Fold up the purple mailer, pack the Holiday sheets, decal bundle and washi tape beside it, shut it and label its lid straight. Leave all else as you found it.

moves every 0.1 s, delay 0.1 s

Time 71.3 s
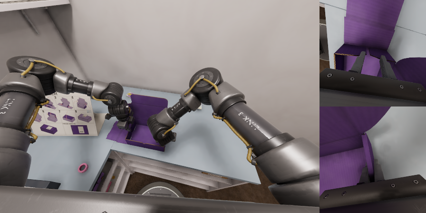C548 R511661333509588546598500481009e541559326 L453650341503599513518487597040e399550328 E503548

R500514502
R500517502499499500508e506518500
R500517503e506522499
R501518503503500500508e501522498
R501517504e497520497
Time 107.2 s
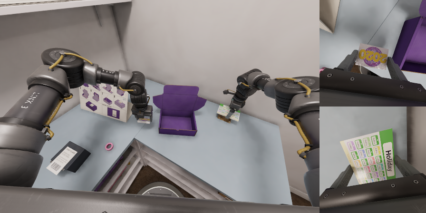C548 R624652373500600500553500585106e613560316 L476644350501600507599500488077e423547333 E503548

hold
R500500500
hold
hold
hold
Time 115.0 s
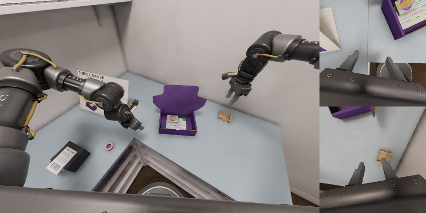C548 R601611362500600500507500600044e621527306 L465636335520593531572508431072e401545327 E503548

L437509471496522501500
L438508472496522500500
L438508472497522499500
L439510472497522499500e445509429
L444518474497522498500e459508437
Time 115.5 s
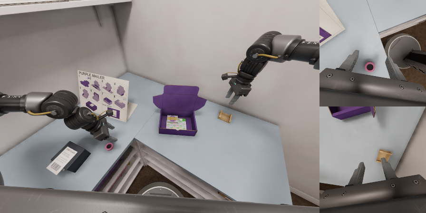C548 R601611362500600500507500600044e621527306 L433641321529594516541503409072e361552297 E503548

L455526478498520498500
L478537488499512499500
L501541497500505500500
L508530501
L505512501
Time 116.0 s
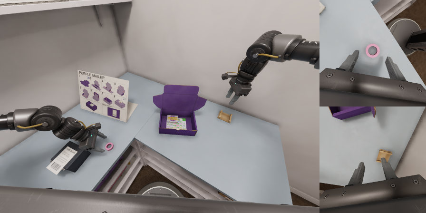C548 R601611362500600500507500600044e621527306 L421657313534594506519500402072e351558281 E503548

hold
hold
hold
hold
hold
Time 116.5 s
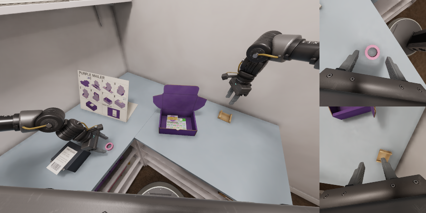C548 R601611362500600500507500600044e621527306 L421658314534594507519500402072e352560282 E503548

L501500501
hold
hold
hold
hold
L502509500
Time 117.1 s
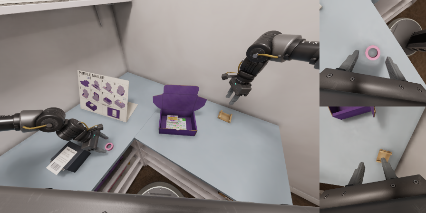C548 R601611362500600500507500600044e621527306 L421658314534594507519500402072e352560282 E503548

L504518500499500500500
L505520500
L504514501
L502507500
L501502500
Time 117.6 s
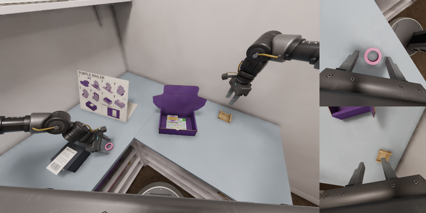C548 R601611361500600500507500600044e621527306 L423665314533594506519499402072e354564286 E503548

hold
L500500500501500500460
L500500500500500500460
L500500500500500500460
L500500500500500500460
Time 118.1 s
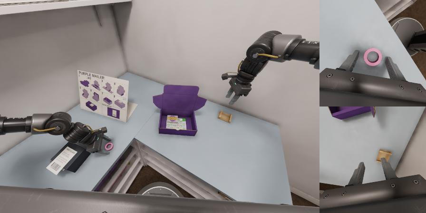C548 R601611362500600500507500600044e621527306 L423665314533594506519500402065e354564286 E503548

L500500500500500500460
L500500500500500500490
L500498500500500500490
L500489500500500500490
L500478500
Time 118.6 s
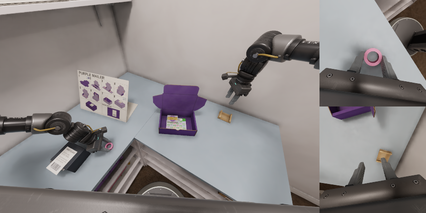C548 R601611362500600500507500600044e621527306 L423665314533594506519500402043e354564286 E503548

L500473500
L500474499e496485495
L500484499
L500494500
hold
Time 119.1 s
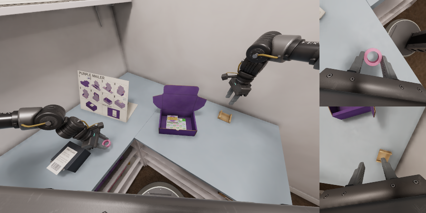C548 R601611362500600500507500600044e621527306 L423654314533594506519500402043e352558283 E503548

hold
hold
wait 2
L501500499
hold
hold
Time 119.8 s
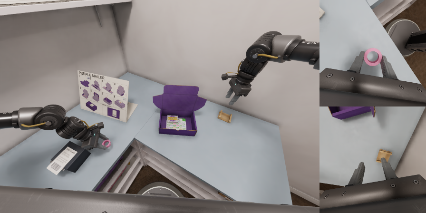C548 R601611362500600500507500600044e621527306 L423654314534594506519500402043e352558283 E503548

hold
L504476501500498500500
L511456504500497500500
L530460510500496500500
L549480514500497500500e531487549
L560493519500497500500e545492562
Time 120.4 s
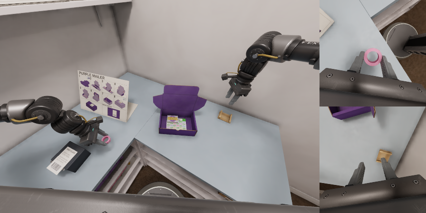C548 R601611362500600500507500600044e621527306 L428642316533594508523500403043e354554286 E503548

L562496521500497500500e551494560
L561498519500496500500e554499554
L560496518501496499500e557497548
L559498516500496499500e560496542
L560498517500497500500e562498537
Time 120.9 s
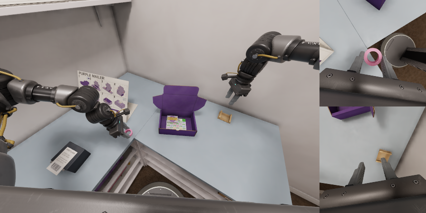C548 R601612362500600500507500600044e621527306 L459640325533594509528500404043e379551315 E503548

L561498519500497500500e562500531
L560498518501497500500e561499525
L560498518501496499500e561500520
L560497518501496499500e559498515
L559497518500497500500e560502511
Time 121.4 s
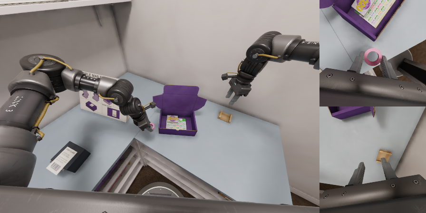C548 R601611361500600500507500600044e621527306 L490639335532594511534500406043e411549330 E503548

L559498518500497500500e559502507
L560498518501496500500
L560498518501496499500
L559498518501497499500
L556501519501497500500
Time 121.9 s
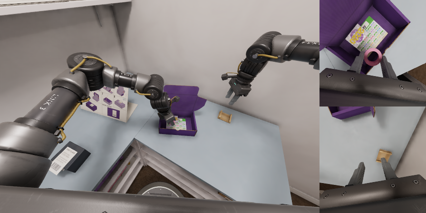C548 R601611361500600500507500600044e621527306 L521638344531594513540500408043e442550334 E503548

L545517520501497500500
L530535520
L514548514
L503549508
L498541503
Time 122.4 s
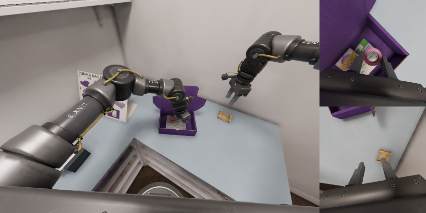C548 R601611362500600500507500600044e621527306 L541650353531594514543500410043e464561330 E503548

L497529501501500500517
L498515500
hold
L499500501
hold
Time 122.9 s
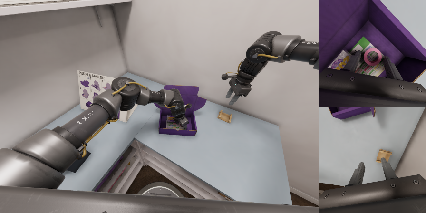C548 R601611362500600500507500600044e621527306 L541663354531594515543500410060e466570328 E503548

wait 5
L499500500
hold
hold
hold
L500475499
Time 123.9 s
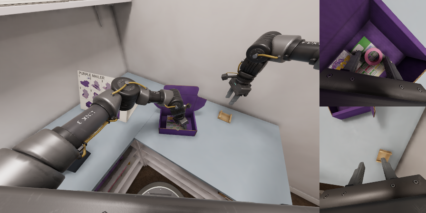C548 R601611362500600500507500600044e621527306 L541663354531594515543500410060e466570328 E503548

L498451496
L492439491500501501500
Re500501500 L482445485499504503500e481454507
L466454485499508506500
L453463487498512509484
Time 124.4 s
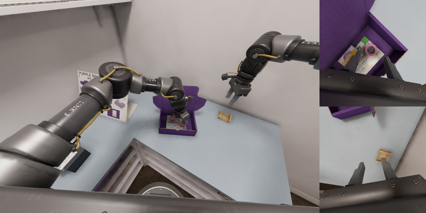C548 R601611362500600500507500600044e621527306 L537642351530594515541501409060e460554331 E503548

L446467490498513510500
R496500502 L445468494498514510500
R479500507 L446468504497514510500
R460500513499500500500e471497519 L449469516497515510500
R449500518 L451470526496514510500
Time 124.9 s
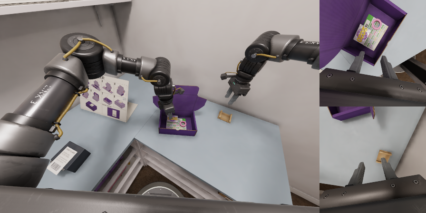C548 R598611363500600500507500600044e619527307 L512624347517598507520504402044e443535332 E503548

R448500519 L452472532496514510500
R448500518499500500500e456499521 L459474538496513509500
R452500516e454495518 L470478542497512508500
R470500510 L492489547498508505500
R489500504 L511502549
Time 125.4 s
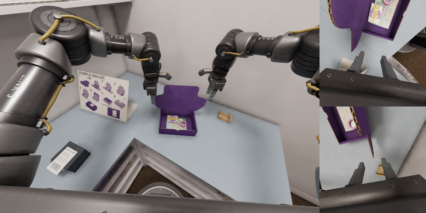C548 R572611371500600498507502600044e598526318 L490611364502600498496499400044e442523329 E503548

L516506534e547514496
L510503515e523506497
R500499499
R497498498500500500500 L498500499
R497498499 L498500499501500500500
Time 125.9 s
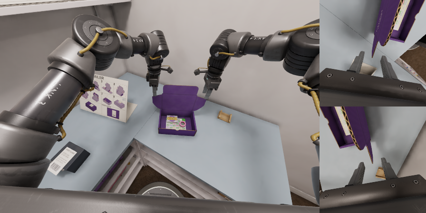C548 R569612372500600498507502600044e593525319 L493611378500600497493497400044e457527327 E503548

hold
hold
R503500501
hold
hold
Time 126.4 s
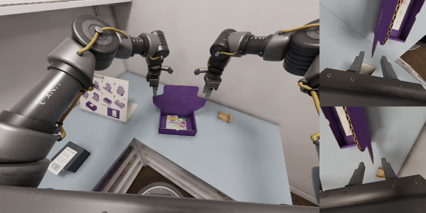C548 R569611372500600498507502600044e594525319 L493611378500600498493498400044e457527327 E503548

hold
hold
R500514498500500500476 L500514499500500500476
R498527497 L500527498
R498531497 L500531498
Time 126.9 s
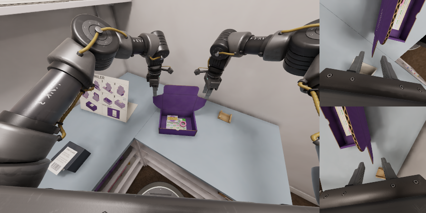C548 R569613372500600498507502600044e595526320 L493613378500600498493498400044e458528328 E503548

R498523499500501500460 L500523499500500500464
R499512499500501500473 L499512499
L499504499500500500500
hold
R500500499500501501500 L500501499500499500500
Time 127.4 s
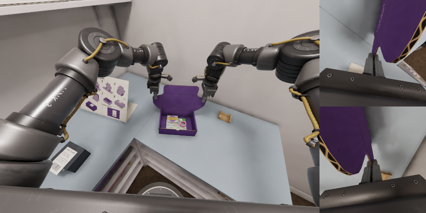C548 R569623371500600498508502600002e595532321 L493622377500600498493498400002e457534330 E503548

R499500497501507501500 L500501496500492500500
R499500493502514500500 L500501493501485500500
R498500491502518500500 L500501491502482500500
R497500491502519500500 L500501491502481500500
R497500492502519500500 L501501491501480499500
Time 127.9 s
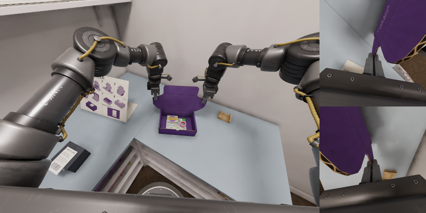C548 R568623369500600500524500597002e599533320 L493622375500600500509500400002e453534330 E503548

R497500492502519501500 L501502491501480499500
R496500492502519501500 L502502491502481499500
R496500492502519501500 L502502491502481499500
R495501493502519501500 L503502491501481499500
R495501493502519501500e504496497 L504502492501480499500
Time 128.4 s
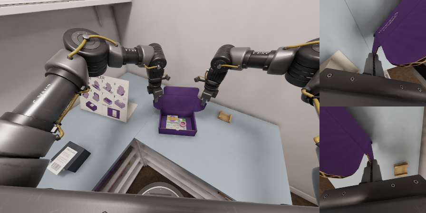C548 R567623365500600504555497584002e604534318 L494623370500600504541504409002e448534332 E503548

R494501493502519501500e501494498 L504502492501480499500
R494501493502519501500e501496498 L504502492501481498500e497500501
R493501494502519501500 L504502492501481498500e498495499
R493501494502519501500 L505502493501481498500
R493501494502519502500 L506502494501481498500
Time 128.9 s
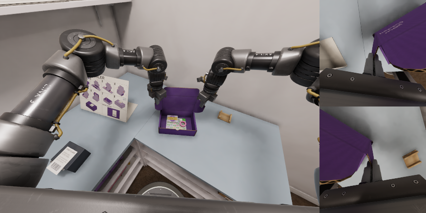C548 R564623361501600508580495560002e606533317 L496623366501600508570505428002e446534332 E503548

R493501495502519502500 L506502494501481498500e502500500
R493501496502518502500 L506502494502481498500e503497499
R493501496502518502500 L506502494502481498500e503500500
R492501496502519502500e497498501 L507502495502481498500e503503500
R492501497502519502500e495493501 L507502496501481497500e503505501
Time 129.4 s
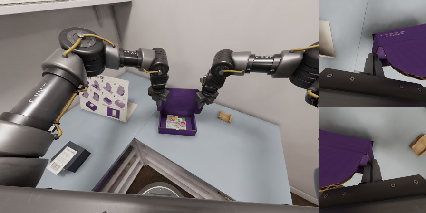C548 R561624359501599512595496531002e607535317 L499623363501599511590504456002e446534332 E503548

R492501497502518502500e495496501 L507502496502482497500e503505501
R492501498502518502500e497500502 L507502497502482497500e504500499
R492501498502519503500e498503502 L507502497502482497500e506496498
R493502498502517503500 L507503497502482497500e505498499
R495505494507511502500 L504505494507489498500
